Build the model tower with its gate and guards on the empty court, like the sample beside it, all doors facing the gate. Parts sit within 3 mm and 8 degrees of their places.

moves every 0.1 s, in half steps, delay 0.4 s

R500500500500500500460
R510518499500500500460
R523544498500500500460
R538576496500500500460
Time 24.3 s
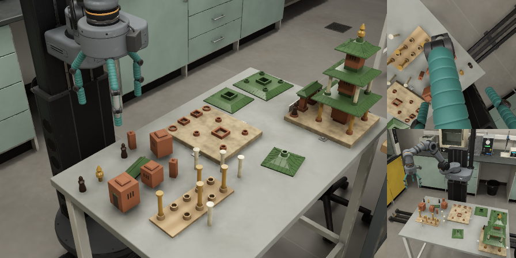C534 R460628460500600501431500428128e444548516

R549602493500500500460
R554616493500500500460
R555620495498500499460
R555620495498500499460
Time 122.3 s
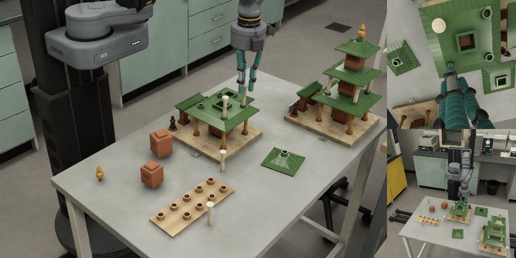C534 R544664549501600500403501522025e501558575

R496462500500498500540
R482456496500498500540
R457466490499498502540
R423490480499494502540
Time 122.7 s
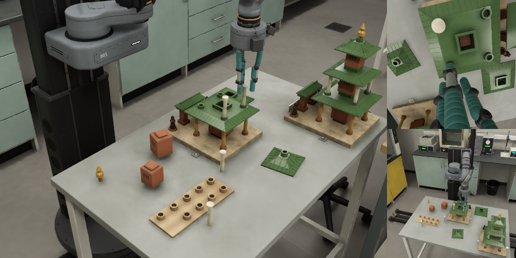C534 R544664549501600500403501522031e501558575

R401514473500492500539
R390532471502490501500
R390542471501488503500
R390550471501486503500
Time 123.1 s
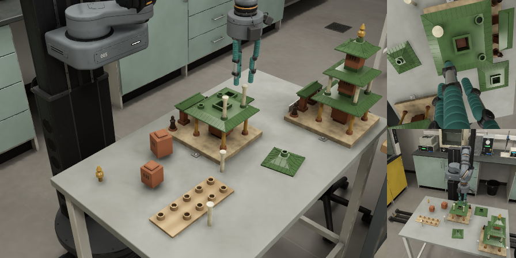C534 R539656548501600499402501521041e496553577

R392554473501486503500
R392556473501488503500e470510458
R395558472500490504500
R400560475498490503500
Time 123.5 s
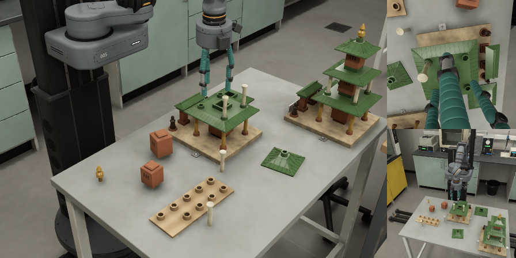C534 R516661542501600500401501513076e485548574

R411560477499492502500
R433554482501494503500
R460538489
R483518497
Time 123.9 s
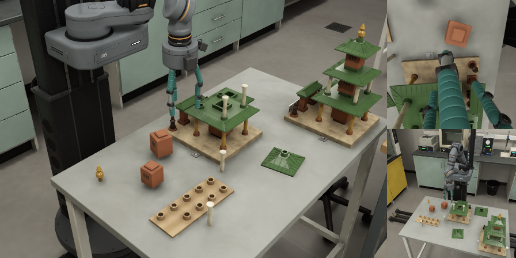C534 R493674536500600501400500504080e478550564

hold
hold
hold
R501516498
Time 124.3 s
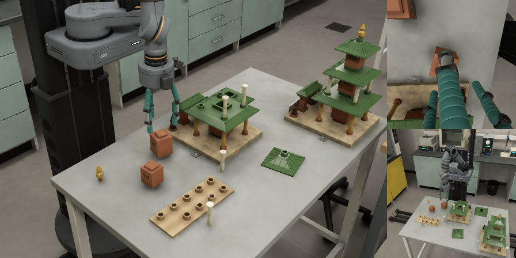C534 R478685532500600501400500499080e473556551

R500532500
R500538500
R500536500498500499500
R500528500
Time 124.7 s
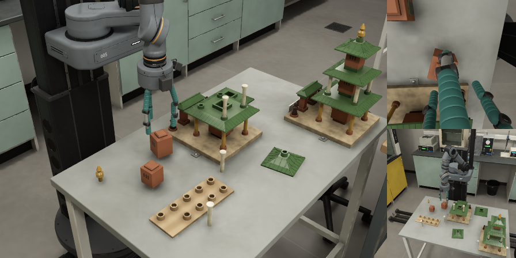C534 R478686532499600501400499499080e473556551

R500520500500500500475
R500510500
hold
Re494500510
